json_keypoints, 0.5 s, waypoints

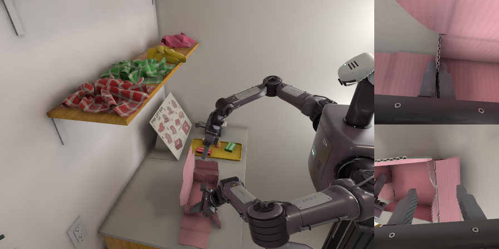R 598 -166 134, 23 50 -83, 2 -86 -51, 56. L 606 103 41, 75 2 -66, 3 -100 0, 2. Base. Camera 433 752 911, 22 -82 -53, -97 -23 -5
{"right": {"points": [570.3, -225.7, 234.7, 597.3, -133.3, 153.7, 599.1, -198.4, 115.3]}, "left": {"points": [515.9, 100.2, 120.7, 605.9, 91.8, 40.9, 605.2, 113.9, 40.9]}, "base": [0.0, 0.0, 0.000]}

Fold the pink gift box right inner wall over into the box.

{"right": {"points": [573.0, -297.2, 156.0, 599.3, -187.7, 99.9, 600.6, -241.3, 46.7]}, "left": {"points": [515.9, 99.2, 118.1, 604.9, 91.6, 37.3, 604.4, 111.6, 37.3]}, "base": [-0.1, -0.1, 0.001]}
